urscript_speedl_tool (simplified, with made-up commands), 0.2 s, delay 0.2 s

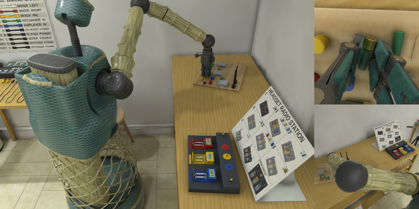R 295 868 1603, 0 100 0, 61 0 79, 20. Base. Camera 901, -3 57 82, 100 5 0

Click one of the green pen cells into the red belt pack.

speedl(in_tool([-0.001, 0.002, -0.001, 0.00, 0.00, 0.00]), a=5)
rq_move(237)
set_base([0.000, 0.000, 0.00])
